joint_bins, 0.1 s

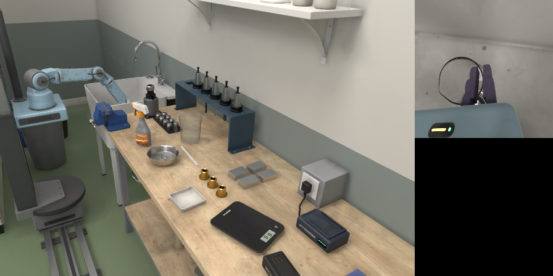R joints -22 92 -19 62 147 28 33, 768 170 632, 69 24 -68, 33 -94 0, 9. Torso joints 564. Base. Camera -29 -2187 1693, 46 76 -46, 86 -51 2

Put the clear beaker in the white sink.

128 128 128 128 128 128 128 96 128 128 128 128
